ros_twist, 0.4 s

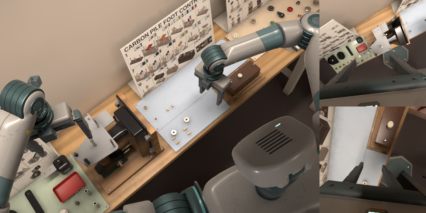R 497 -59 73, 0 -1 -100, -88 -48 1, 72. L 361 451 400, 0 0 -100, 0 -100 0, 128. Base. Camera -54 238 1260, 44 -7 -90, -33 -94 -9

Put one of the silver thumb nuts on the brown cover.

right_twist: {linear: {x: -0.058, y: 0.194, z: -0.057}, angular: {x: 0.00, y: -0.01, z: 0.20}}
right_gripper: {position: 0.072}
left_twist: {linear: {x: 0.000, y: 0.000, z: 0.000}, angular: {x: 0.00, y: 0.00, z: 0.00}}
left_gripper: {position: 0.128}
cmd_vel: {linear: {x: 0.000, y: 0.000}, angular: {z: 0.000}}
